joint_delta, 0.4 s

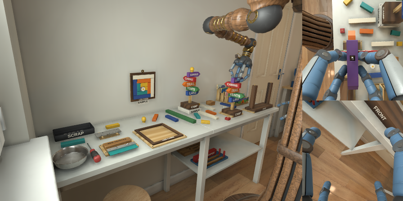R joints 61 -17 14 116 43 -92 14, 324 -542 819, 63 9 -77, 12 -99 -1, 195, tips 0 -110 179, 109 0 179, 0 109 179, -109 0 179. L joints -7 95 -105 87 99 -95 -33, 530 -160 1106, -4 35 -94, 59 76 26, 35, tips 0 28 178, 28 -2 178, 2 -26 178, -28 1 177. Torso joints 473. Base. Camera -489 990 1309, 89 -37 -26, -39 -92 1

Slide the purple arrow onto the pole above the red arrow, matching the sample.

Ri500500500 L501500500501500500500501t500501500i501500500m500499500r499500500 B500500500
